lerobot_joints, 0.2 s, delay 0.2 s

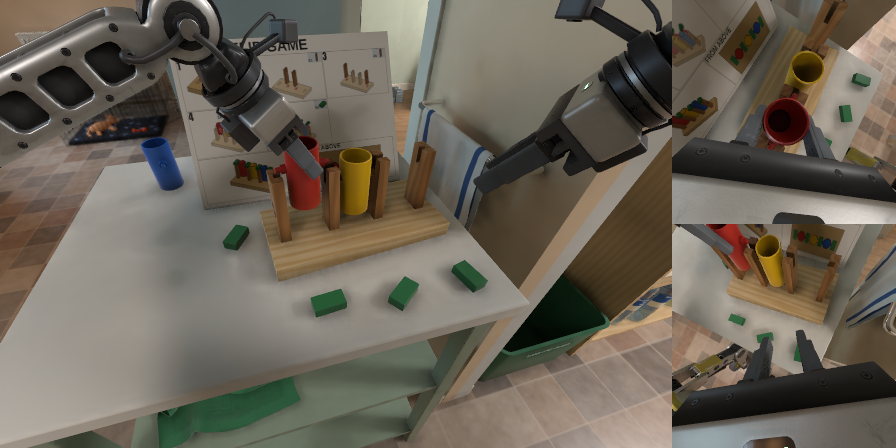R joints 66 68 -35 126 -84 86 9, 398 -212 195, 39 42 -82, 73 -69 0, 34. L joints 87 28 -70 94 -95 77 4, 507 8 160, 27 -46 -85, -88 -48 -1, 49. Torso joints 347. Base. Camera 123 -7 377, 74 -6 -67, -9 -100 0
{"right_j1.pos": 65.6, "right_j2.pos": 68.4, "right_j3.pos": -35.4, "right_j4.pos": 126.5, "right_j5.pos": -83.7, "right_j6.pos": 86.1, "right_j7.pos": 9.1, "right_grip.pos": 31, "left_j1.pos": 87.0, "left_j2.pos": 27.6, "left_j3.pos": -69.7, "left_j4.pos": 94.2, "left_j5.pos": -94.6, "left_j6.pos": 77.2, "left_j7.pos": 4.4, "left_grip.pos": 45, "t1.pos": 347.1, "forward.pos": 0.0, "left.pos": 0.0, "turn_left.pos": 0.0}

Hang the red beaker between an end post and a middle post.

{"right_j1.pos": 65.6, "right_j2.pos": 68.4, "right_j3.pos": -35.4, "right_j4.pos": 126.5, "right_j5.pos": -83.7, "right_j6.pos": 86.1, "right_j7.pos": 9.1, "right_grip.pos": 31, "left_j1.pos": 85.8, "left_j2.pos": 27.9, "left_j3.pos": -70.2, "left_j4.pos": 94.7, "left_j5.pos": -95.6, "left_j6.pos": 76.2, "left_j7.pos": 4.4, "left_grip.pos": 35, "t1.pos": 347.1, "forward.pos": -0.2, "left.pos": 0.0, "turn_left.pos": 0.0}
